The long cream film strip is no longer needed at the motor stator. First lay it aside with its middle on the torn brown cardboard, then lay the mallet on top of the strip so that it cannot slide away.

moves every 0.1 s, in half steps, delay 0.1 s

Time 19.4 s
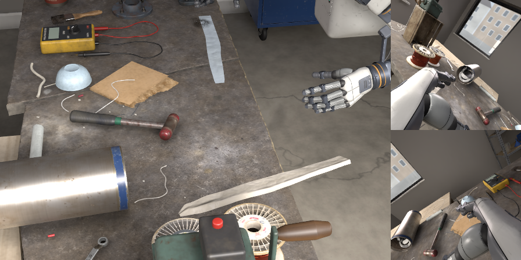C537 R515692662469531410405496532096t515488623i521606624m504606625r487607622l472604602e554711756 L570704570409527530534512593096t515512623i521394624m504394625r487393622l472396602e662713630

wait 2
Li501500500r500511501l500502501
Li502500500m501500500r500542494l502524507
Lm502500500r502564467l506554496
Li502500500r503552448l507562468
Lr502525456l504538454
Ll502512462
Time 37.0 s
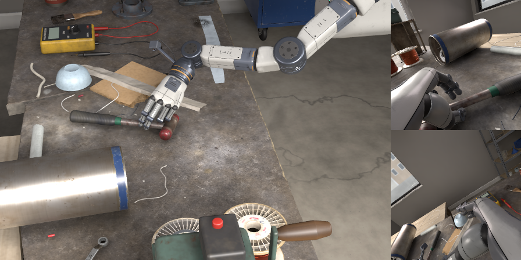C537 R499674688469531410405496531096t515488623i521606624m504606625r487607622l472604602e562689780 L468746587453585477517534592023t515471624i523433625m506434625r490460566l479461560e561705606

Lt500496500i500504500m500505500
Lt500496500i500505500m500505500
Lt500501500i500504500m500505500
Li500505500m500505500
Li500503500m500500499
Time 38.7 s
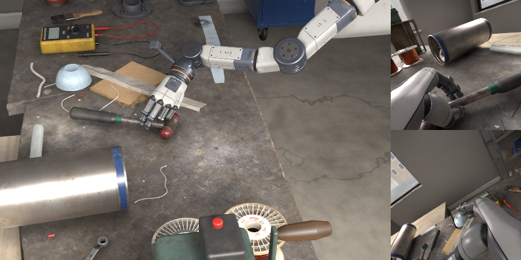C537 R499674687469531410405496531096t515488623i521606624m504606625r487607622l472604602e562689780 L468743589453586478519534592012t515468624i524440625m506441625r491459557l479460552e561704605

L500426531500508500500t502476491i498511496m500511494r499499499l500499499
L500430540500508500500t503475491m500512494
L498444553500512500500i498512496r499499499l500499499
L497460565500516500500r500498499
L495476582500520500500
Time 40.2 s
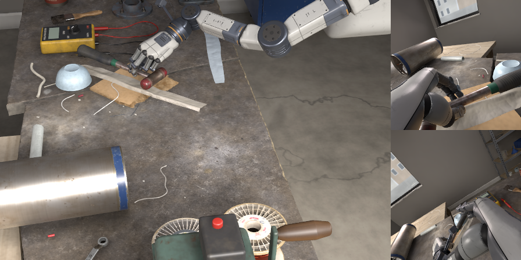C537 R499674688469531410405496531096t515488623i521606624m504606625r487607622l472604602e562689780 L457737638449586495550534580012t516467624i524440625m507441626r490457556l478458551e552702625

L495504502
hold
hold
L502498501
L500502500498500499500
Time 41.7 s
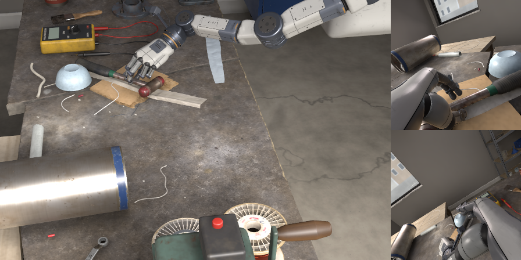C537 R499674688469531410405496531096t515488623i521606624m504606625r487607622l472604602e562689780 L455743640452587492550535580035t515479624i524429625m507428625r490458559l478459553e551701632

Li500497500l500501503
L501492498t499502500i500498500m500499500r500500504l500500503
L501480498t499503500i500497500m500498500r500500502l500500502
L500460500t500506500i500495500m500495500r500500502
L501444498t500503500i500497500m500497500
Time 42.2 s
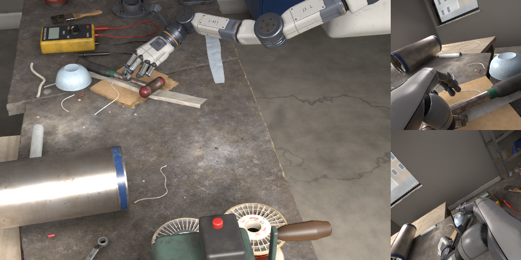C537 R499674688469531410405496531096t515488623i521606624m504606625r487607622l472604602e562689780 L456741640452588492550534580042t515482624i524424625m507425626r490459564l478460558e551700631

L508434493t500507500i500493500m499493500r500500502l501500501
L520432483t500503500i500497500m499497500
L536436469t500509500i500491500m500491500e511496434
L552438454t500503500i500498500m500498500l500501501
L560442447t500510500i500490500m500490500r500501500
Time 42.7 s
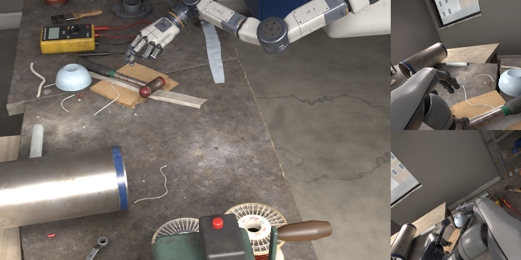C537 R499674688469531410405496531096t515488623i521606624m504606625r487607622l472604602e562689780 L461723635452587492550535580059t515490624i524416625m506416626r490459566l479460559e552698621

L561444445t500503500i500498500m500497500
L551456456t500509500i500492500m500491500
L534470472i500495500
L517484484t500505500
hold
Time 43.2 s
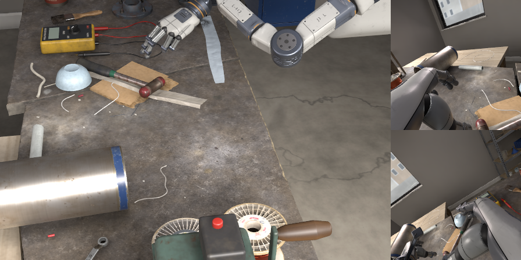C537 R499674688469531410405496531096t515488623i521606624m504606625r487607622l472604602e562689780 L474711624452587492550535580079t515500625i524407626m506406626r490460566l479461560e558698604

hold
hold
L500500500
hold
hold
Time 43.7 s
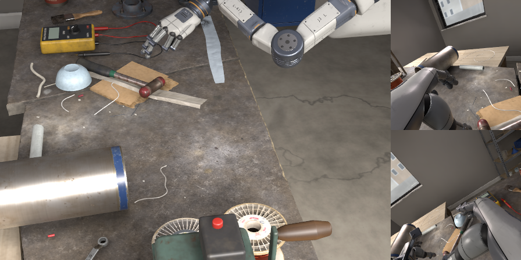C537 R499674688469531410405496531096t515488623i521606624m504606625r487607622l472604602e562689780 L474711623452588492550534580080t515501624i524406626m506406626r490460566l479461560e558698604

hold
hold
hold
hold
hold
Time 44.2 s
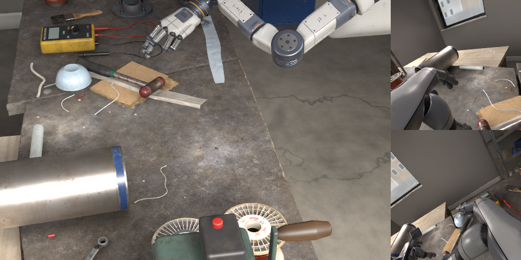C537 R499674688469531410405496531096t515488623i521606624m504606625r487607622l472604602e562689780 L474711623452588492550534580080t515501624i524406626m506406626r490460566l479461560e558698604

done
